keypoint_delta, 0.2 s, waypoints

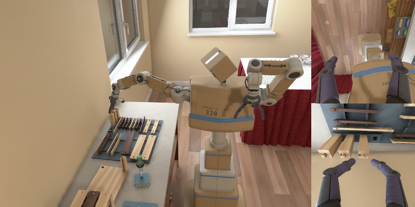R -429 1101 1810, -34 94 5, -21 -2 -98, 38, tips 0 -27 146, 0 27 147. L 474 833 1223, 0 100 0, -99 0 16, 126, tips 0 75 146, 0 -74 147. Base. Camera 1271, -3 50 86, 100 6 0

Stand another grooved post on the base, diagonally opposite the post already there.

R500501499499499495501499503t500500500i500499500 L500500500500500500500500500 B500500500
